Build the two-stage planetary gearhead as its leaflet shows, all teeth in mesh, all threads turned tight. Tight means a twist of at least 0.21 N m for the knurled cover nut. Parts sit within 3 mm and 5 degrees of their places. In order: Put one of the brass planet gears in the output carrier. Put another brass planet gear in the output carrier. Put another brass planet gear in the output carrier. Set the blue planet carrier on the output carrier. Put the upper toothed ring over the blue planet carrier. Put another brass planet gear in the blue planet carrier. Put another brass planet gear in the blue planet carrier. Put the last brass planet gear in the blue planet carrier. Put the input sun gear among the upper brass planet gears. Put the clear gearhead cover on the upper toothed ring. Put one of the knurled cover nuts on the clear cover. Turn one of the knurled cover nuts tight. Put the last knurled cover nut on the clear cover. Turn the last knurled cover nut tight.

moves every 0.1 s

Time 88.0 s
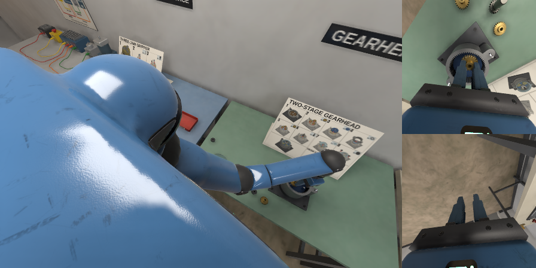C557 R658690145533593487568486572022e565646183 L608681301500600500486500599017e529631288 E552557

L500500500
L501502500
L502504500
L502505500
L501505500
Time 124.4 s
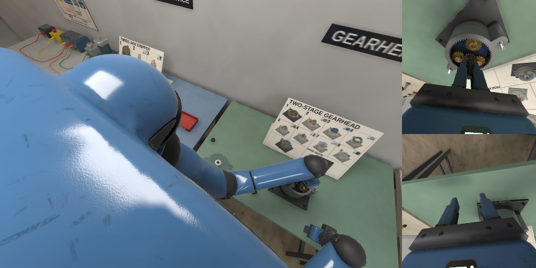C557 R613690250524595519416511553050e537650192 L615682302535594507479500598016e517639286 E552557

hold
hold
hold
hold
hold
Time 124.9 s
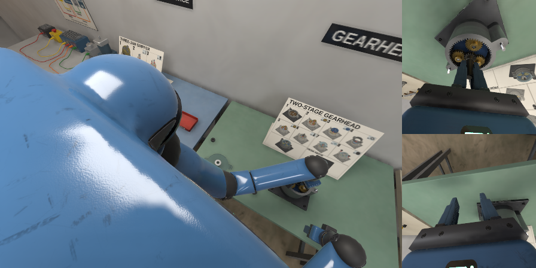C557 R613690250524595519416511553050e537650192 L615682302534594508478500598015e517639286 E552557

L500499500500505500500
L500498500500510501500
L500498500500512501500
L500497500500511500500
L499499500500503500500
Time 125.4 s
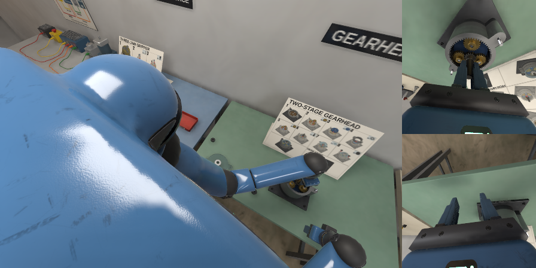C557 R613690250524595519416511553050e537650191 L615682302534594503492500600015e517639287 E552557

L499500500500495500500
L500501500500498500500
L500501500500506500500
L499500500500510500500
L499500500500509500500
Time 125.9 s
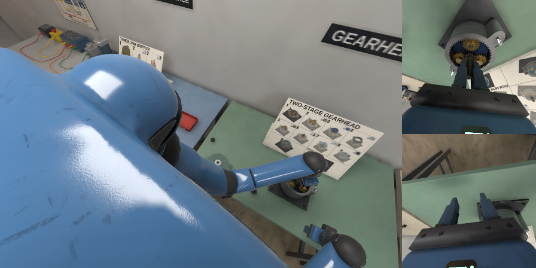C557 R613690250524595519416511553050e537650192 L615682302534594501497500600015e517639287 E552557

L499500500500502500500
L500500500500495500500
L500500500500491500500
L499500500500491500500
L499500500500500500500
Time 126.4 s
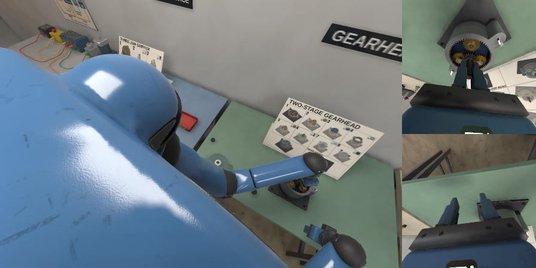C557 R613690250524595519416511553050e537650192 L615682302535594502493500600015e517639287 E552557

L500500500500509501500
L500500500500506501500
L499501500500497500500
L499503500500493500500
L499505500500493500500
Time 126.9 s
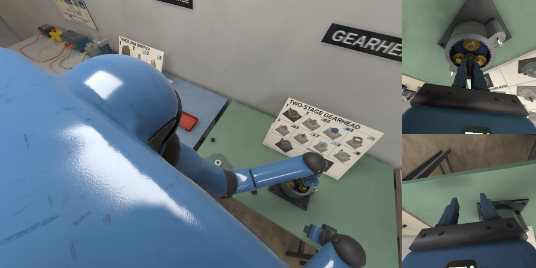C557 R613690250524595519416511553050e537650191 L615682302535594502494500600015e517639287 E552557

L499508500500494500500
L499510500500494501500
L501500501500502501500
hold
hold
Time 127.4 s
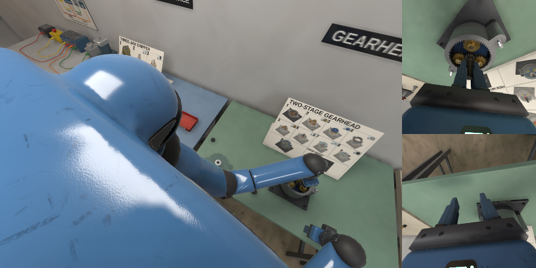C557 R613690250524595519416511553050e537650191 L615682302534594503491500600015e517639287 E552557

L501498500500500499500
hold
hold
L500492500500497500500
L500485500500495500500
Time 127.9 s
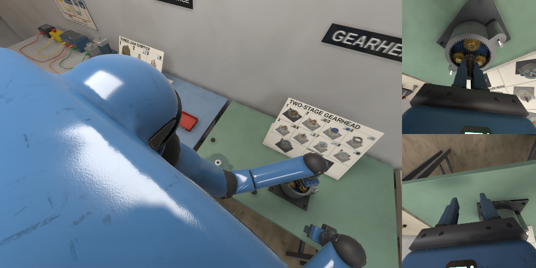C557 R613690250524595519416511553050e537650192 L615682302535594503490500600015e517639287 E552557

L500483500500496500500
L500486500
L499491500
hold
hold
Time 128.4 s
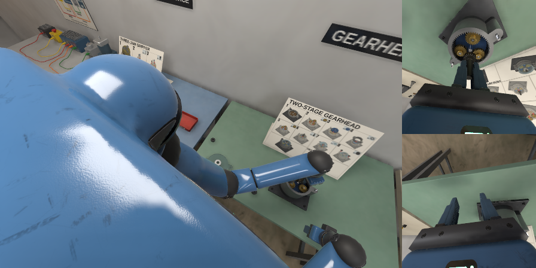C557 R613690250524595519416511553050e537650192 L615675302534594505486500599015e518639287 E552557

hold
L500500499
hold
hold
hold
L498487499500500501500
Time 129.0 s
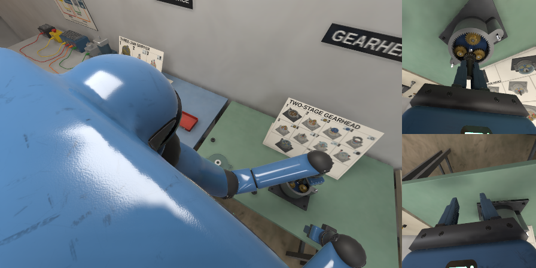C557 R613690250524595519416511553050e537650191 L615675302534594505486500599015e518639287 E552557

L494477495500500503500
L483480485499500507500
L473492475498500509500
L469512470498500507500
L469531470
